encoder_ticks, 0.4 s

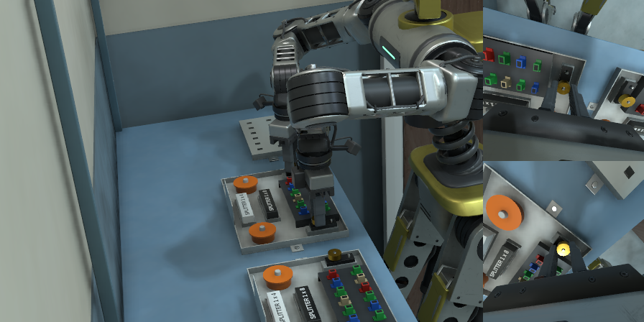R joints 56 54 -76 135 -114 94 116, 286 -175 41, 0 0 -100, -62 -79 0, 23. L joints 105 20 -125 127 -97 58 -75, 287 65 43, 0 0 -100, 0 100 0, 23. Torso joints 439. Base. Camera 579 1427 897, -10 -88 -46, -98 16 -10
2680,2666,1185,3590,752,3115,3369,23,3240,2271,631,3490,949,2708,1193,23,439,0,0,2048

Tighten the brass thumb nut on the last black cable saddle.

2683,2666,1181,3590,752,3113,3288,0,3240,2271,631,3490,948,2708,1193,0,439,0,0,2048
